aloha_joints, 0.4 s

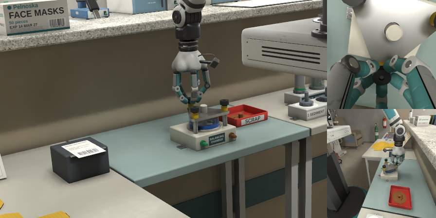R joints -1 51 95 0 34 -47, 617 15 123, 0 0 -100, 66 75 0, 21, tips 0 -19 146, 18 -6 146, 11 15 147, -10 15 146, -17 -6 147. Torso joints 799. Base. Camera -678 972 532, 81 -53 -26, -56 -82 -6
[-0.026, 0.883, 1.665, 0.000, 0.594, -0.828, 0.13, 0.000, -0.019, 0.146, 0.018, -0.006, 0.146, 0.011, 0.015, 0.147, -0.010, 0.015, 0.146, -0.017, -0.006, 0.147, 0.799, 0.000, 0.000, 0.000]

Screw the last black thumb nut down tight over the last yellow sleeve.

[-0.025, 0.883, 1.665, 0.001, 0.596, 0.022, 0.04, 0.000, -0.004, 0.139, -0.002, 0.001, 0.134, -0.003, -0.003, 0.134, 0.002, -0.003, 0.134, 0.004, 0.001, 0.134, 0.799, 0.000, 0.000, 0.000]
